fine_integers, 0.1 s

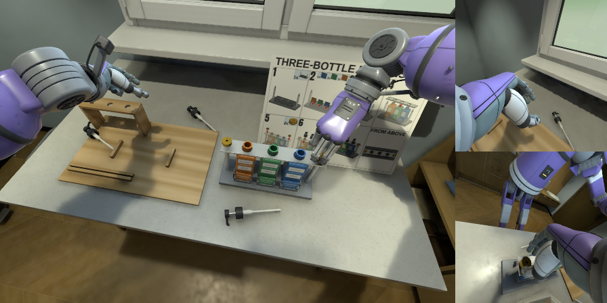R 446 -212 169, 0 1 -100, -74 67 1, 32, tips 16 23 124, 23 70 125, 6 70 125, -10 40 66. L 563 245 243, 44 -44 -78, -71 -71 0, 34, tips 15 -22 125, 24 -71 125, 7 -71 125, -10 -40 66. Base. Head 3 54. Camera 147 4 573, 58 3 -81, 5 -100 0
44596,-21210,16902,-12692,28674,186,3249,1556,2278,12419,2330,7031,12537,645,7024,12532,-986,4040,6569,56261,24537,24324,25407,-10502,8900,3382,1516,-2243,12456,2358,-7113,12537,654,-7136,12482,-989,-4030,6557,0,0,0,507,9481

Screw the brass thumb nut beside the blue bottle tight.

44712,-21330,16902,-19475,24593,-99,3262,1551,2288,12419,2331,7025,12539,645,7029,12528,-988,4039,6579,56280,24538,24290,25393,-10502,8901,3415,1515,-2195,12465,2364,-7145,12545,653,-7140,12479,-991,-4040,6531,9,-4,0,491,9461
